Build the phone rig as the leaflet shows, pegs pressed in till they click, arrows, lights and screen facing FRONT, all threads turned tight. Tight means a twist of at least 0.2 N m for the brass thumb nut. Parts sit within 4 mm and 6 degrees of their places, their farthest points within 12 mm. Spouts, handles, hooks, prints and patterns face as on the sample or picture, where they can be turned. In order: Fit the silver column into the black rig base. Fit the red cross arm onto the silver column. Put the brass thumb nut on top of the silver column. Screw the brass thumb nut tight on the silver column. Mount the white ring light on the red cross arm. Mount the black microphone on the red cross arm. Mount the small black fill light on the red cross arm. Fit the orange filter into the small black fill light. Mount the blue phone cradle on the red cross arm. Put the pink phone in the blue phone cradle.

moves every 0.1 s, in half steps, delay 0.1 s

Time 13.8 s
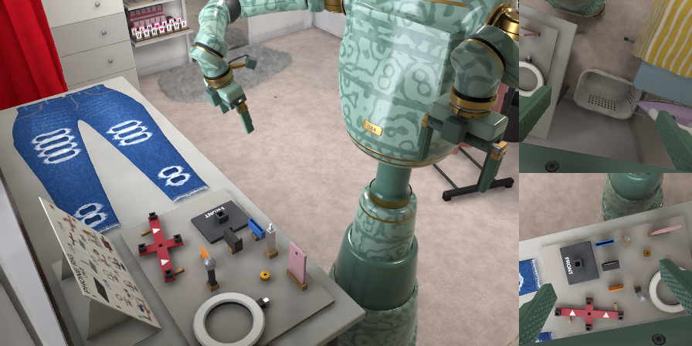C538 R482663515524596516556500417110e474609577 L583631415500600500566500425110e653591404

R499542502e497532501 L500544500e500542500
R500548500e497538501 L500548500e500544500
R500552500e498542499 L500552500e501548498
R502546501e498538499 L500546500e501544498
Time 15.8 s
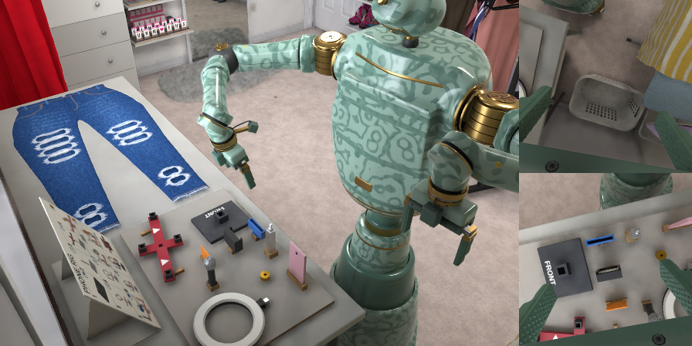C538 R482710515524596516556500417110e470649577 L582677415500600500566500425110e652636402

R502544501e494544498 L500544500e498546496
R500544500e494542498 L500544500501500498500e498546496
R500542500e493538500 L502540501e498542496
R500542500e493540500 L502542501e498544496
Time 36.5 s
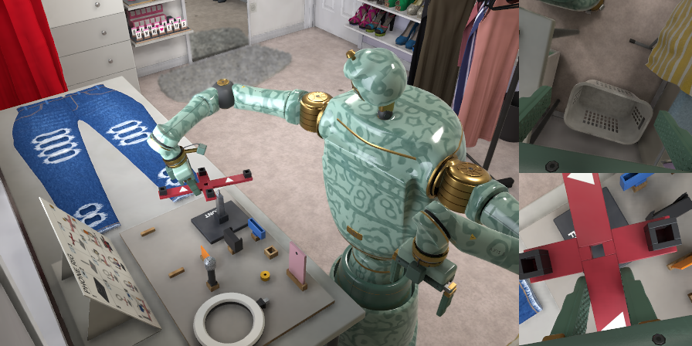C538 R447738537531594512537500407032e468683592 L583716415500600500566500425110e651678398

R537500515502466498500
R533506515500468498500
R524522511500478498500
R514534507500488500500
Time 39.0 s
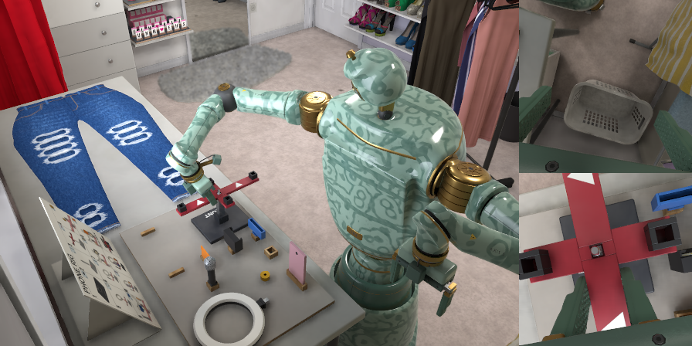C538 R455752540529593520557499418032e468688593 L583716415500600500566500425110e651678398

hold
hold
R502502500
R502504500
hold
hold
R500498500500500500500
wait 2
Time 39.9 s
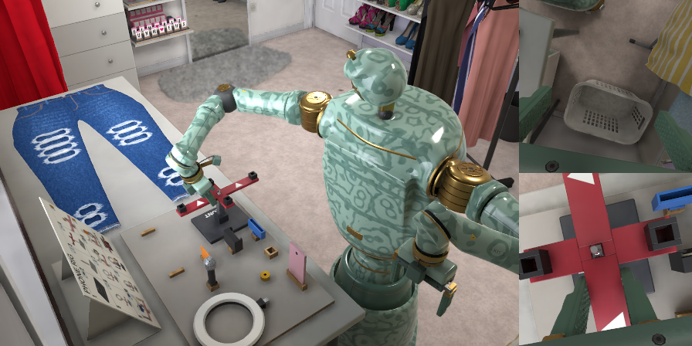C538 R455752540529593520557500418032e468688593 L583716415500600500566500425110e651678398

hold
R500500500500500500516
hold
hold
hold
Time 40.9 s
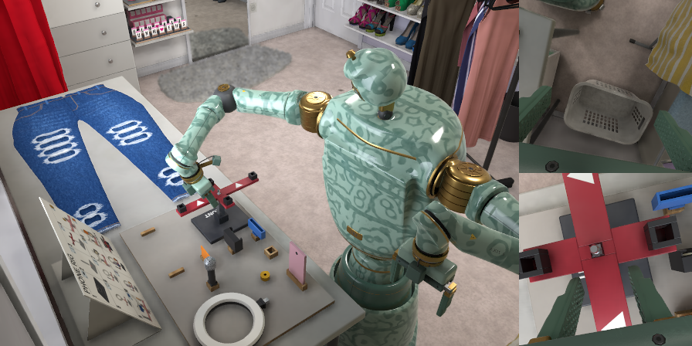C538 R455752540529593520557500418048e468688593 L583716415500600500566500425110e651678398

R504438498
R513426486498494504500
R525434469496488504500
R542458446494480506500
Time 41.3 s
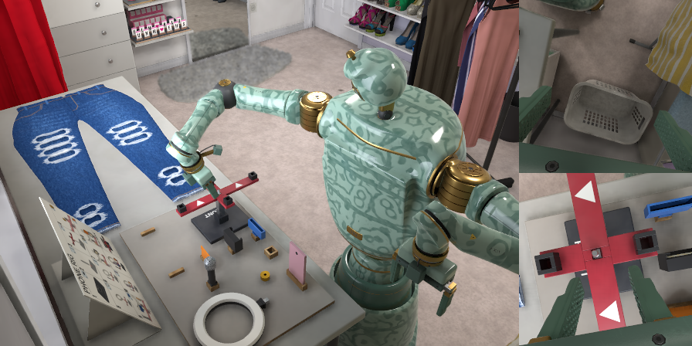C538 R458737535526595520562499422048e468683593 L583716415500600500566500425110e651678398

R557486426492472510497
R565502417492470512500
R565508415490470510500
R565518415488468508500
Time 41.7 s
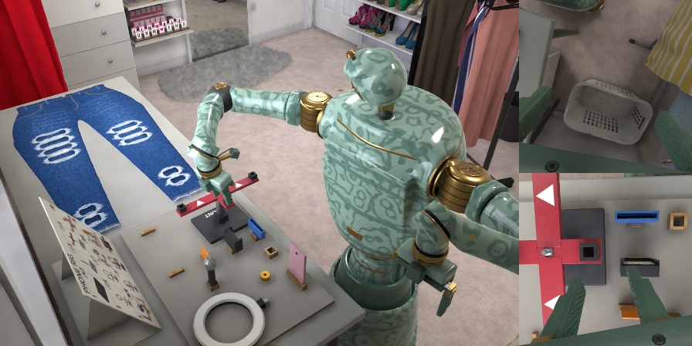C538 R472738517514597518578500438045e464684581 L583716415500600500566500425110e651678398

R565528417486468507500
R563538418486468507500
R559546420486468507500
R559554422486468505500
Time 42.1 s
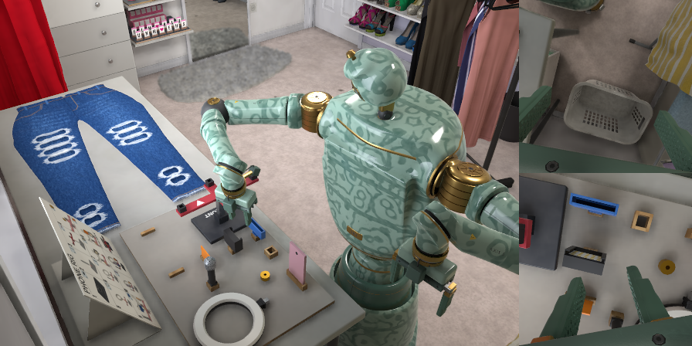C538 R483745502505599512590501456045e461689565 L583716415500600500566500425110e651678398

R557558424484470505497
R555560426484470503500e515566435
R551560434486472503500
R536560453490482502500
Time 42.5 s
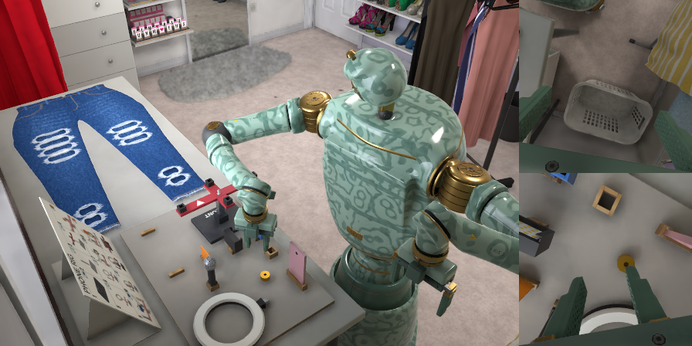C538 R495758487501600503597500477042e464702550 L583716415500600500566500425110e651678398

R519556475494490502500
R506534492
hold
R498500500
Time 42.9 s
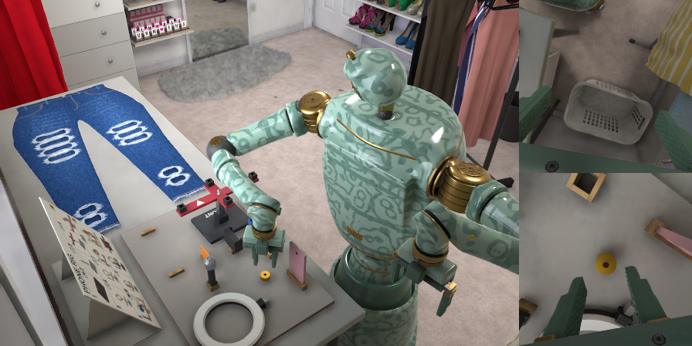C538 R498765483500600501598500481042e466708547 L583716415500600500566500425110e651678398

hold
R500502500498502500500
R500508500498514500500
R500516500500526500500
R502520500500532500500
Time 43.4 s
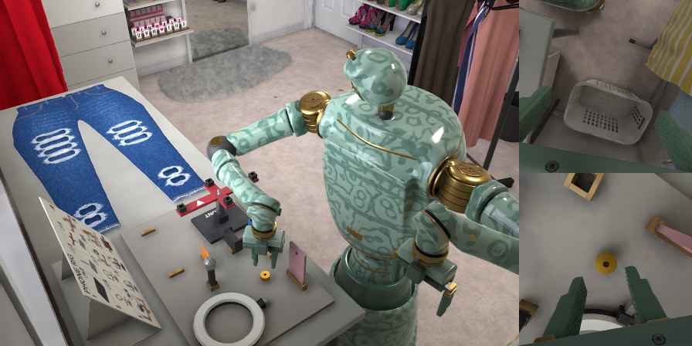C538 R498767483500600500597500474042e466709548 L583716415500600500566500425110e651678398

R502522498500532500500
R502526500500520500500
R500532500
R500534500
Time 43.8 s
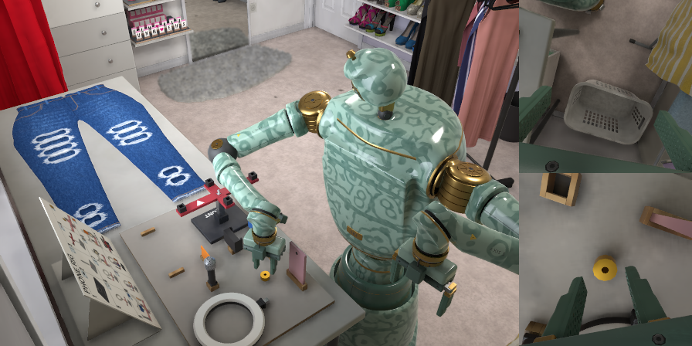C538 R498773483500600500590500457042e467712548 L583716415500600500566500425110e651678398

R500532500498500500500
R500528500
R500522500
R502512500
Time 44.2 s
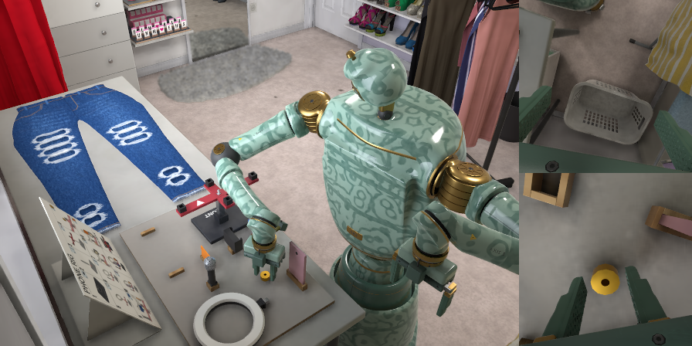C538 R498780483500600500590500457042e469715548 L583716415500600500566500425110e651678398

R502504500
hold
R500500500500500500481
hold
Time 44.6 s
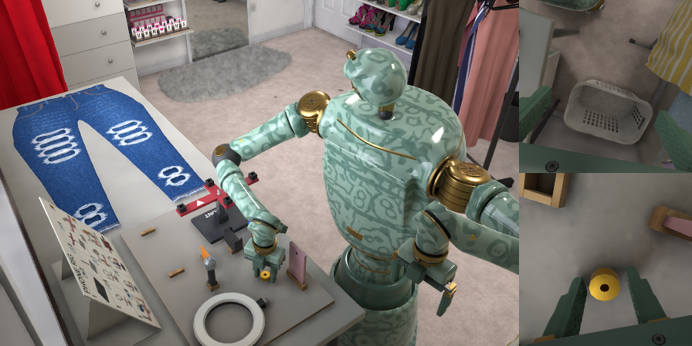C538 R498780483500600499590500457036e469716548 L583716415500600500566500425110e651678398

hold
R500498502
hold
R500498500500500500495
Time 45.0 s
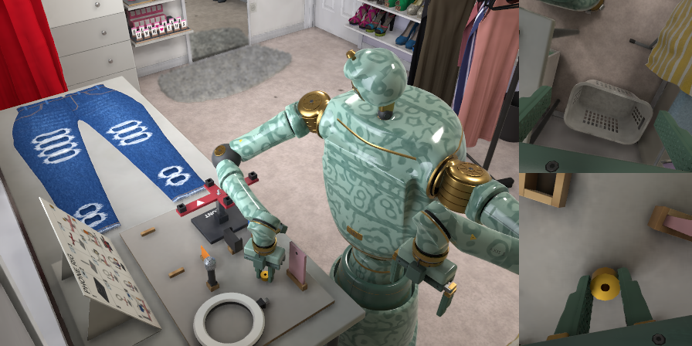C538 R498780483500600500590500457027e469716548 L583716415500600500566500425110e651678398

hold
hold
hold
R500472502
R498444506500498500500
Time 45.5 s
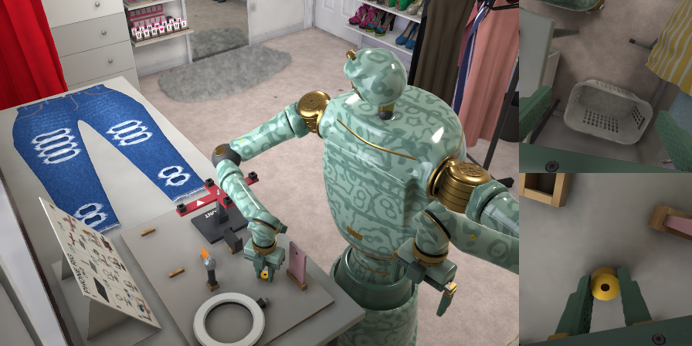C538 R498780483500600500590500457027e469715548 L583716415500600500566500425110e651678398

R491428520500492500500
R481424535500486500500
R470424549502478500500e480456553
R464424561502474500500
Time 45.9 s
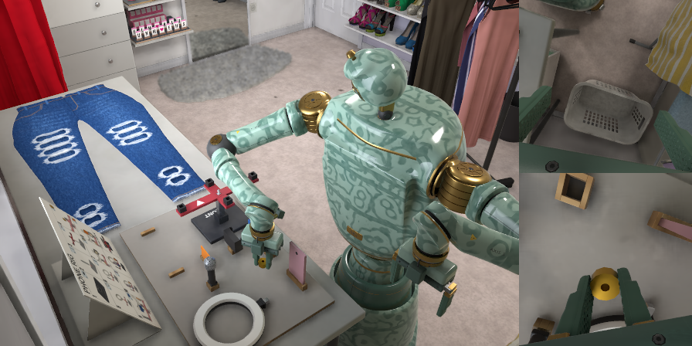C538 R494762489500600499594500467027e464705555 L583716415500600500566500425110e651678398

R461424567502472500500
R461426567502470500500
R461426569502470500500
R459430570502470500500
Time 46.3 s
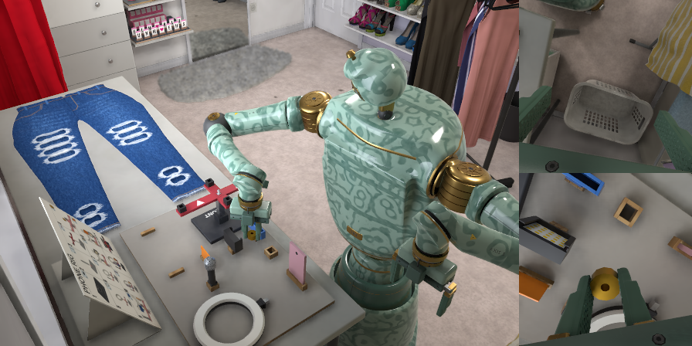C538 R487748501500600499599500485027e463694572 L583716415500600500566500425110e651678398

R455440576502470500500
R451450582502470500500
R448464588502470500500
R446478590502470500500
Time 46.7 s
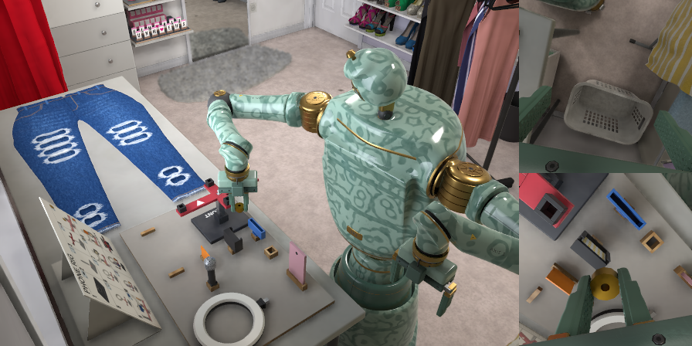C538 R477736518500600499600500506027e468687592 L583716415500600500566500425110e651678398

R444490594502470500500
R444496592502472500500
R451500582502474500500
R459504568500478500500
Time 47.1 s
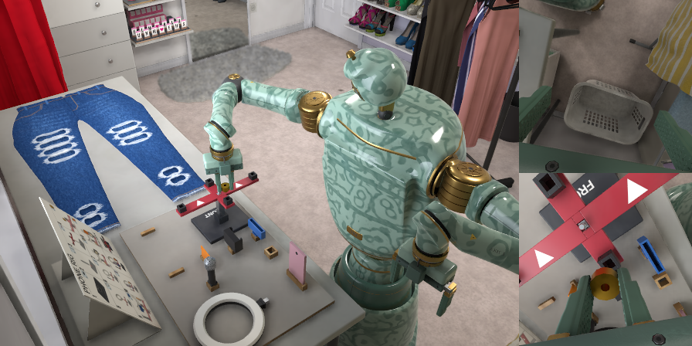C538 R465734537500600500596500528027e478684610 L583716415500600500566500425110e651678398

R476522541500488502500
R493536514
R500526502
hold
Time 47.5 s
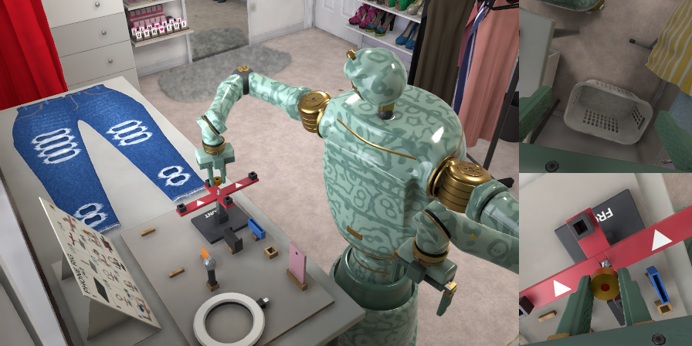C538 R461740544500600500594500535027e482683613 L583716415500600500566500425110e651678398

R500500500
hold
hold
R502506498
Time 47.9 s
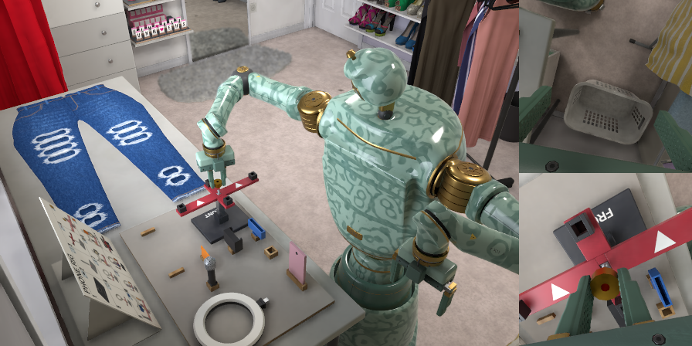C538 R461740544500600500594500535027e482683613 L583716415500600500566500425110e651678398

R504514498502500500500
R502520500
R500520500
R502512500
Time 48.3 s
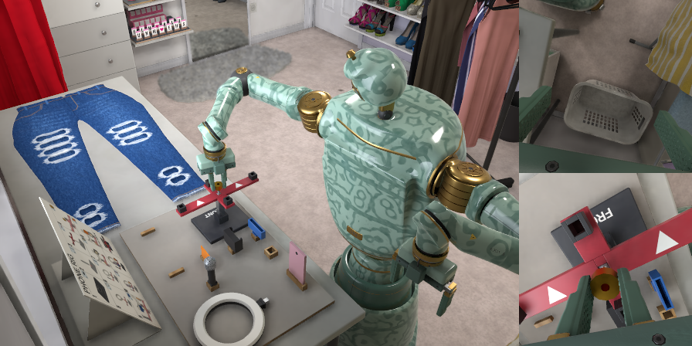C538 R461743544500600501594500535027e481684613 L583716415500600500566500425110e651678398

hold
hold
hold
R500504500
R500508500500508500507
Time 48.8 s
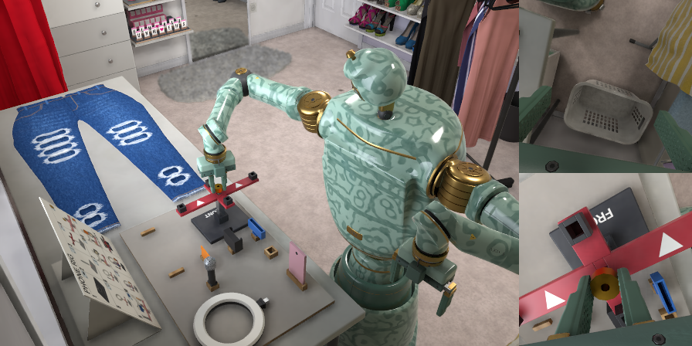C538 R461745544500600501594500535027e481684613 L583716415500600500566500425110e651678398

R500506500500546500500
R500500500500586502500
R500500500498606502500
R500500500498610500500
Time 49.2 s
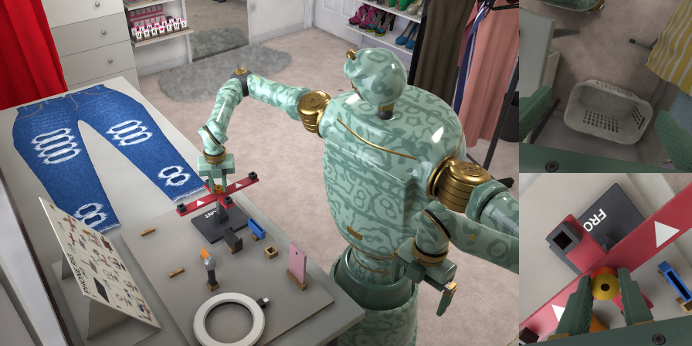C538 R461746544500600501600501493027e481684613 L583716415500600500566500425110e651678398

R500500500500610500500
R500500500500608502500
R500500500498610502500
R500500500500610502500
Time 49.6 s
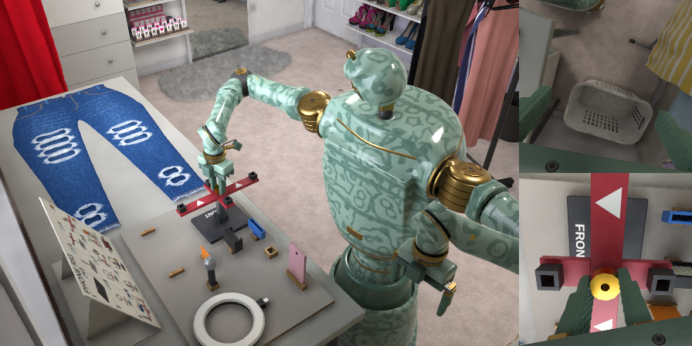C538 R461746544500600501563501423027e481684613 L583716415500600500566500425110e651678398

R500500500500610502500
R502500500500610502500
R502500500500610502500
R502500500500610502500
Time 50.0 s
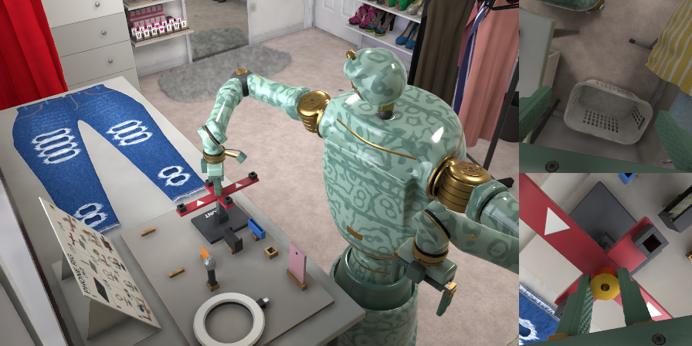C538 R461746545500600501486501401027e481684613 L583716415500600500566500425110e651678398

R502500500498610502500
R502500500498604502500
R502500500500564500500
R502500500500522500500
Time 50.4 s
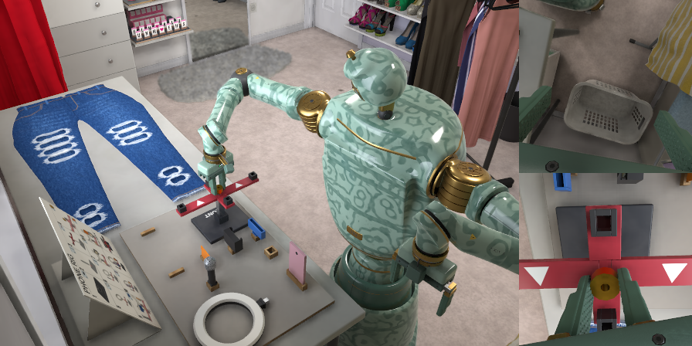C538 R461746545500600501422500438027e481684613 L583716415500600500566500425110e651678398

hold
hold
R502500498500454500510
R502500498500408500508
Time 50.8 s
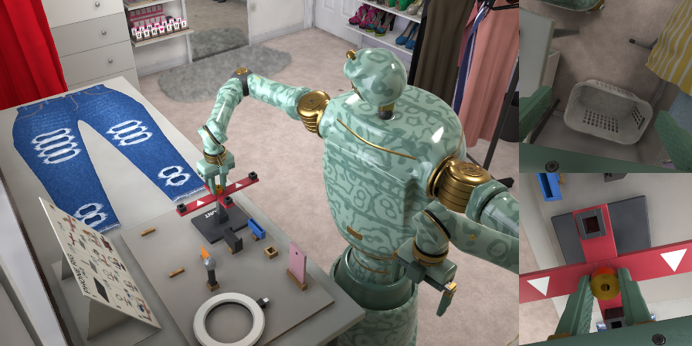C538 R461746545499600501422500438027e481684613 L583716415500600500566500425110e651678398

R502500500500390500500
R500498500500388500500
R500498500500390498500
R500498500500388498500
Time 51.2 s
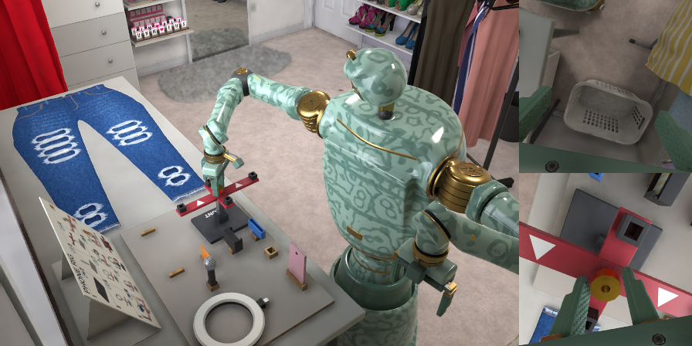C538 R461746544500600501501501400035e482684613 L583716415500600500566500425110e651678398

R500500500500390500500
R502500502502390500500
R502500502502390500500
R500498500500390500500
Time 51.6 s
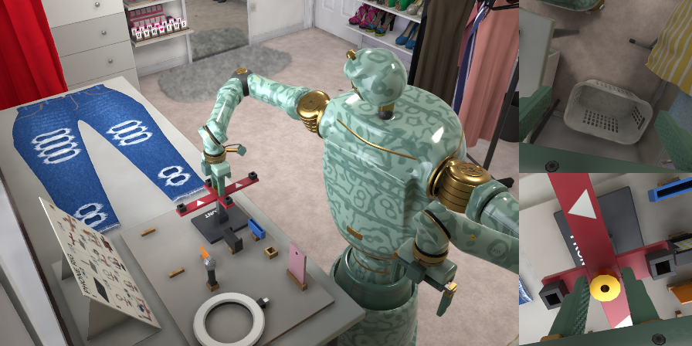C538 R461746545499600501574501433035e481684613 L583716415500600500566500425110e651678398

R500498500500390500500
R500500500500390500500
R500500500500390498500
R500498500500390500500
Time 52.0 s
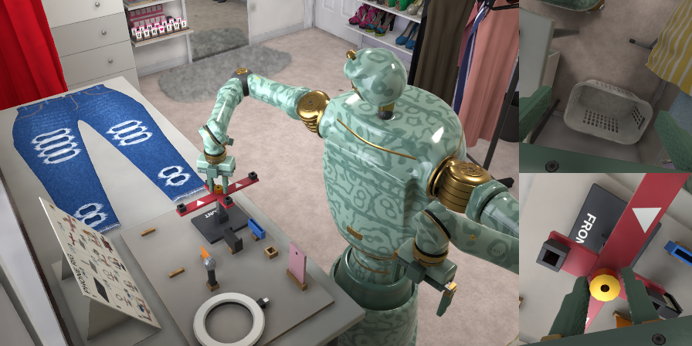C538 R461746544500600501600500509035e481684613 L583716415500600500566500425110e651678398

R502498500500388500500
R502498500502390500500
R500500500502388500500
R500500500500390500500
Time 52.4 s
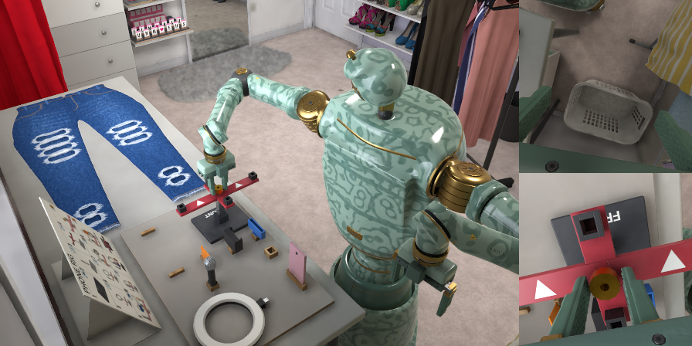C538 R461746544499600501561499579035e481684613 L583716415500600500566500425110e651678398

R500498502500388500500
R502498502500390500500
R502500500500390500500
R500500500500388500500
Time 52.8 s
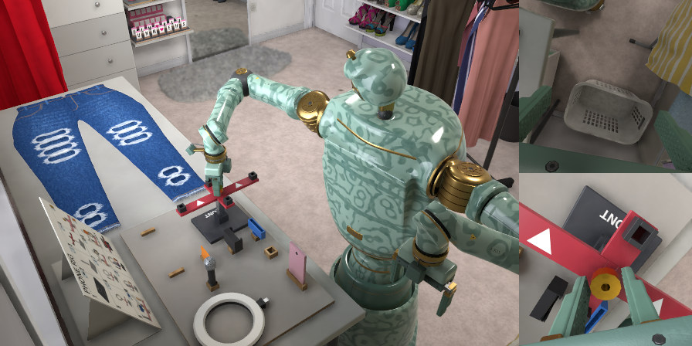C538 R461746544499600501483499599035e482684613 L583716415500600500566500425110e651678398

R500498500500388498500
R500498500500390498500
R500500500500390500500
R500500500500390500500
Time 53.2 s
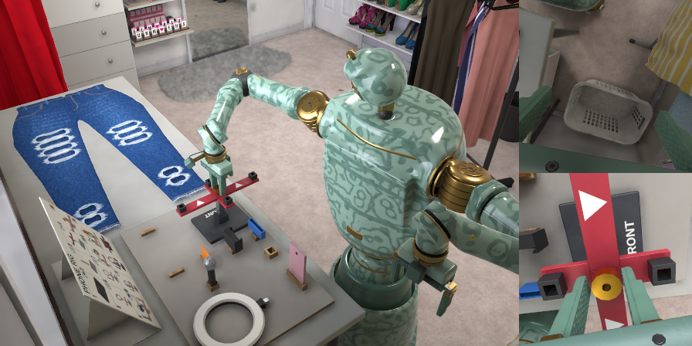C538 R461746544500600501422500562035e481684613 L583716415500600500566500425110e651678398

R502498500500390500500
R502498500500404500489
R500500500500480500500
R500500500500564500500
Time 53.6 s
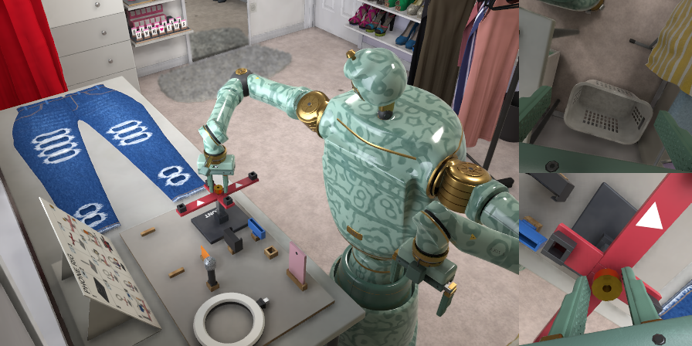C538 R461745544499600501400499498027e481684613 L583716415500600500566500425110e651678398

R502500500500604500500
R502500500500612500500
R502500500500612500500
R502500500500612502500
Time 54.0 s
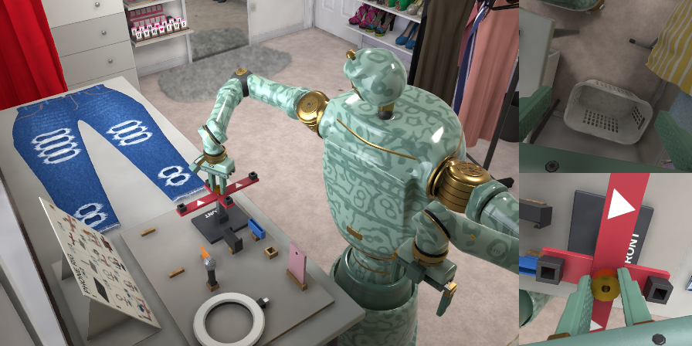C538 R461746544500600501424499566027e481684613 L583716415500600500566500425110e651678398

R502500500500612502500
R504500500500610500500
R504500500500612500500
R504500500500614500500
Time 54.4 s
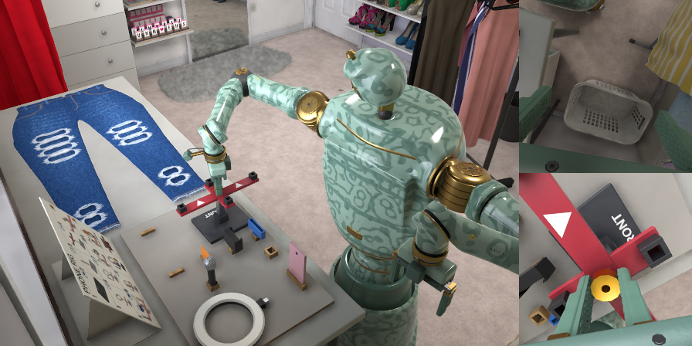C538 R461746545499600501507499600027e481684613 L583716415500600500566500425110e651678398

R504500498500614500500
R504500498500612500500
R504500498500612500500
R502500498500612500500
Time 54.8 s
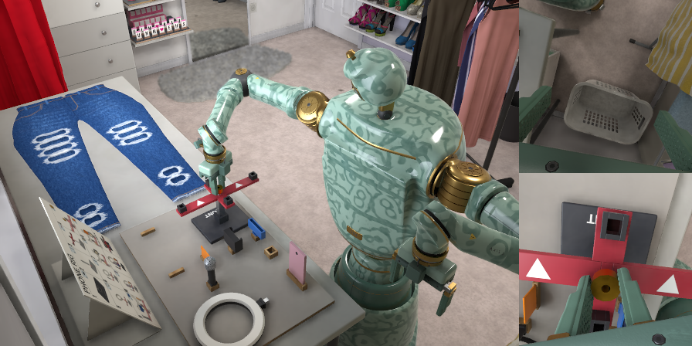C538 R461746545499600501572500569027e481684613 L583716415500600500566500425110e651678398

R502500498498612500500
R502500496498612502500
R502500496500612502500
R502500496498612502500
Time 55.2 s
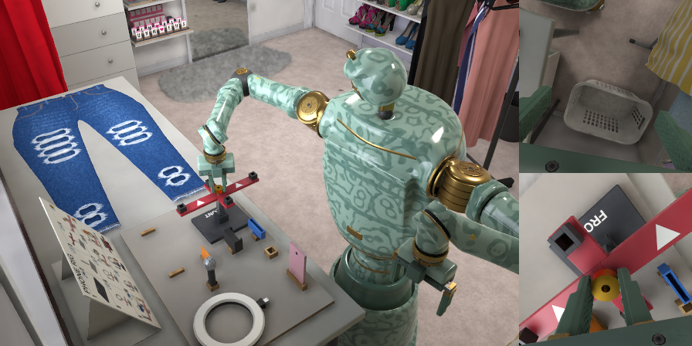C538 R461746545499600501600501494027e481684613 L583716415500600500566500425110e651678398

R500500496498612502500
R500500496498612500500
R500500498498612502500
R500500498498612502500
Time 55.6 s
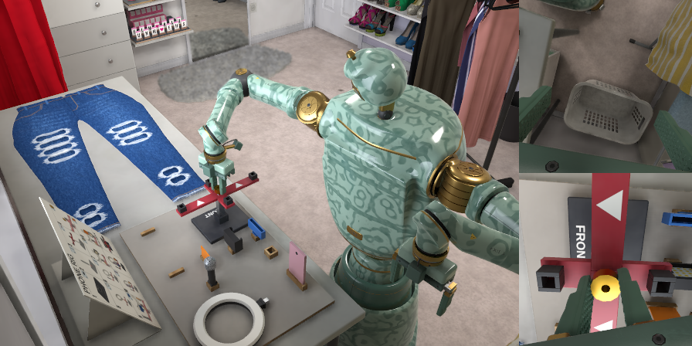C538 R461746545500600501563501423027e481684613 L583716415500600500566500425110e651678398

R500500498500614502500
R500500498500612502500
R500500498500610502500
R500500498500610502500
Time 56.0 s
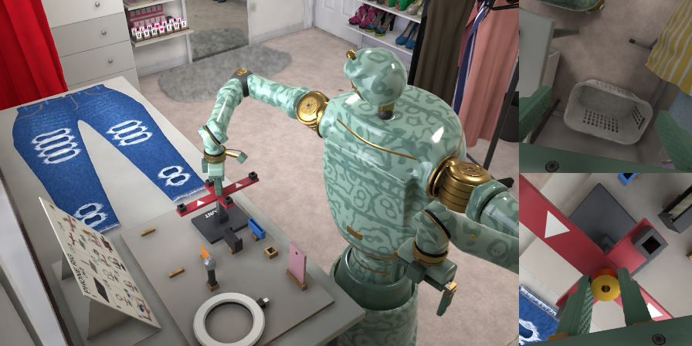C538 R461746544500600501486501401027e481684613 L583716415500600500566500425110e651678398

R500500500500612502500
R500500500500604502500
R500500500500566502500
R500500500500524502500
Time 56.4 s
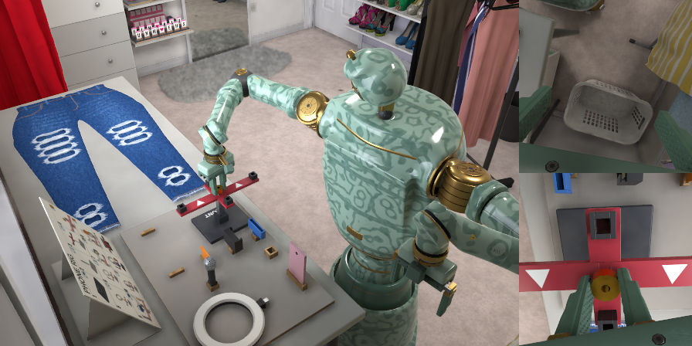C538 R461746544500600501421500439027e481684613 L583716415500600500566500425110e651678398

hold
hold
hold
hold
R500500500500454500510
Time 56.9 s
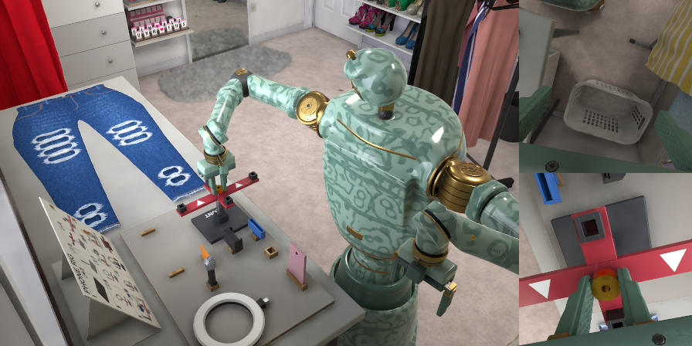C538 R461746544499600501418500443027e481684613 L583716415500600500566500425110e651678398

R500500500500406500508
R500500500500388500500
R500498500500390500500
R500498500500388500500
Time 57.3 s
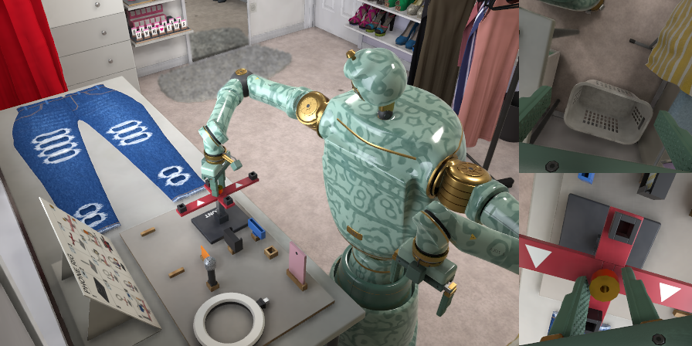C538 R461746544499600501479501402035e481684613 L583716415500600500566500425110e651678398

R502500502500388500500
R502500502500390498500
R500498500500390498500
R500498500500388500500
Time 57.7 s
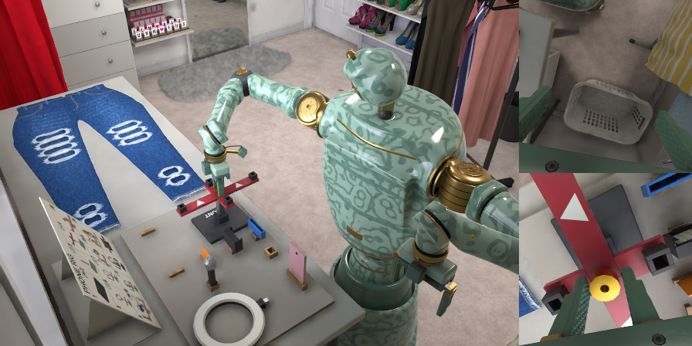C538 R461746544500600500558500418035e482684613 L583716415500600500566500425110e651678398

R500500500500388500500
R500500500502388500500
R500500500500388500500
R500498500500388500500
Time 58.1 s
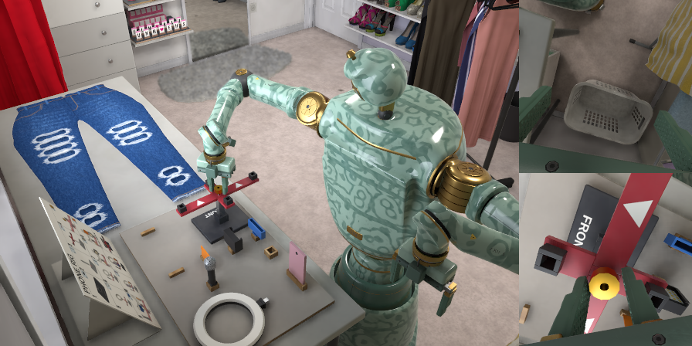C538 R461746544500600500600500498035e481685613 L583716415500600500566500425110e651678398

R502498502500388500500
R502500502500388500500
R500500500500390500500
R500498500500388500500
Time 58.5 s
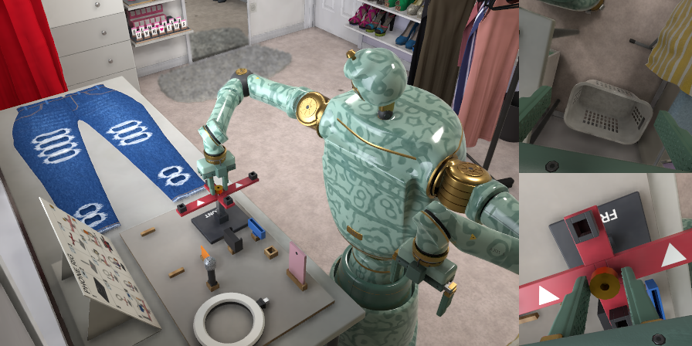C538 R461746544500600501576500565035e481684613 L583716415500600500566500425110e651678398

R500498500500388500500
R500498502500388500500
R500500500500390500500
R500500500500390500500
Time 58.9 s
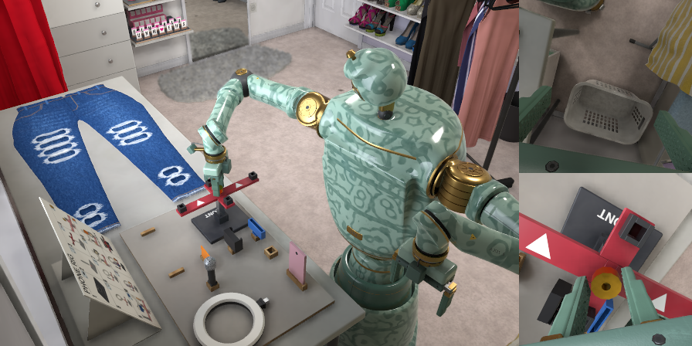C538 R461746544500600501503499600035e481685613 L583716415500600500566500425110e651678398

R502500500500388500500
R502498500500388500500
R500498500500388500500
R500498500500390500500
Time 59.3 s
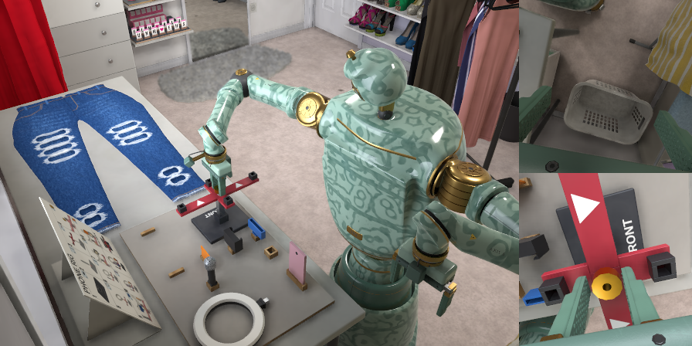C538 R461746544500600501421499561035e481685613 L583716415500600500566500425110e651678398

R500500502500388500500
R500500502500388500500
R500498500500404500489
R502498500500480500500
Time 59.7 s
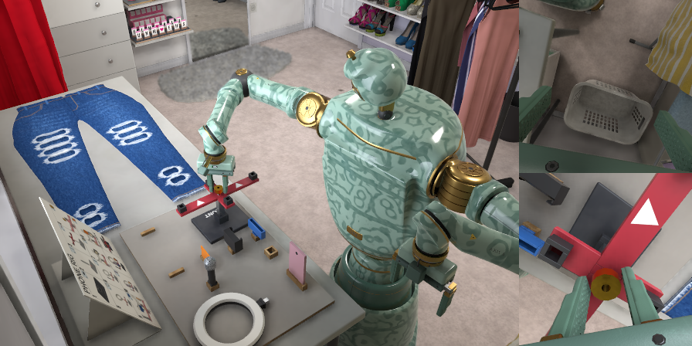C538 R461745544499600501400499497029e481685613 L583716415500600500566500425110e651678398

R502500500500564500500
R502500500500604500500
R502500500500610500500
R502500500500612500500
